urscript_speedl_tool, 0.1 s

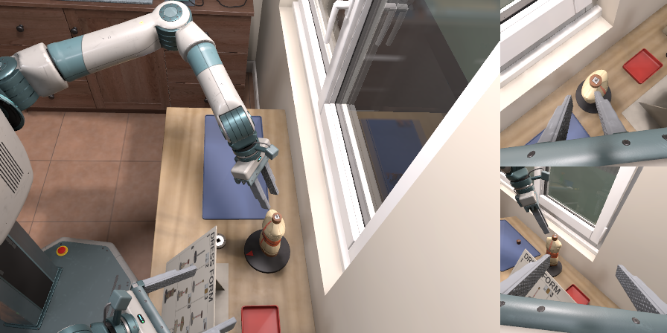R -17 788 235, 76 43 49, 60 -17 -78, 128. L 131 930 555, 41 89 -23, -48 0 -88, 43. Base. Camera 1189, 7 81 58, 100 -8 0

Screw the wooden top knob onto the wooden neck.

speedl(in_tool([0.000, 0.001, 0.005, 0.00, 0.00, 0.00]), a=5) # right
rq_move(0) # right
speedl(in_tool([-0.080, -0.107, 0.067, 0.26, -0.29, -0.65]), a=5) # left
rq_move(170) # left
set_base([0.000, 0.000, 0.00])
